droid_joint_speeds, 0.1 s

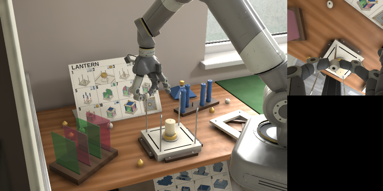R joints -8 32 -36 102 8 64 46, 572 -164 187, 0 5 -100, -21 -98 -5, 21, tips 0 -25 158, 30 110 168, 0 20 160, -30 110 168. Torso joints 775. Base. Camera 22 922 793, 41 -80 -44, -89 -45 -1

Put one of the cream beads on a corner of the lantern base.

[0.03, 0.07, 0.04, 0.02, 0.08, -0.09, -0.01, 0.96, 0.000, 0.000, 0.000, 0.000, 0.000, 0.000, 0.000, 0.000, 0.000, 0.000, 0.000, 0.000, 0.000, 0.000, 0.000, 0.00]
